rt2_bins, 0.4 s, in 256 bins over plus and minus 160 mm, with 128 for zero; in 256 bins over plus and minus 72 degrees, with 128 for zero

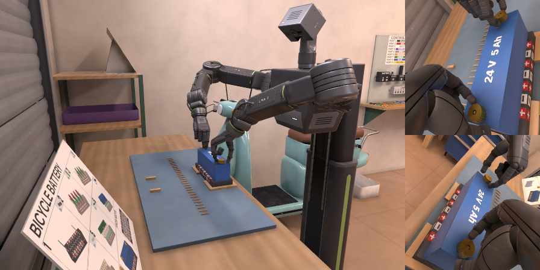R 439 -91 114, 0 -2 -100, 11 99 -2, 19, tips 12 18 104, 13 61 105, 5 36 62, -8 34 55, -18 33 49. L 434 90 113, -2 1 -100, -71 70 2, 19, tips 13 -18 104, 13 -62 105, 6 -36 62, -9 -34 55, -18 -33 50. Base. Camera 791 997 461, -29 -92 -26, -95 30 -1

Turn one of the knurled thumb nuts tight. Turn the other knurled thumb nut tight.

0 128 128 128 128 128 213 204 128 129 128 128 126 128 128 128 128 128 128 128 128 128 128 129 127 128 128 128 213 203 128 127 128 128 130 128 128 128 128 128 128 128 128 128 128 128 128 128
